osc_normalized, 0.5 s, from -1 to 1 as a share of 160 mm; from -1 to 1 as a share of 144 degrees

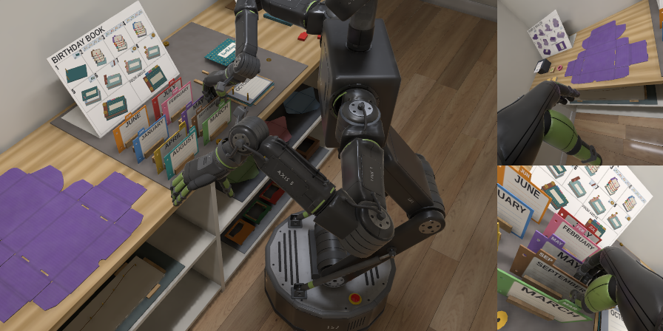R 427 -174 900, 9 -6 -99, 82 -56 11, 14, tips 15 33 124, 21 62 125, 4 62 126, -12 63 121, -28 64 109. L 402 391 1098, 0 -1 -100, -100 0 0, 96, tips 15 12 123, 21 -106 124, 4 -106 125, -13 -107 122, -28 -104 102. Base. Camera 274 1145 1990, 2 -69 -73, -100 -2 -2

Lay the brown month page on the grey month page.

[0.000, 0.000, 0.000, 0.000, 0.000, 0.000, 1.00, 0.004, 0.066, 0.005, 0.000, -0.064, 0.002, 0.000, -0.070, 0.002, 0.000, -0.049, 0.000, -0.001, -0.056, 0.001, 0.000, 0.000, 0.000, 0.000, 0.000, 0.000, -1.00, 0.000, 0.000, 0.000, 0.000, 0.000, 0.000, 0.000, 0.000, 0.000, 0.000, 0.000, 0.000, 0.000, 0.000, 0.000, 0.000, 0.000, 0.000]
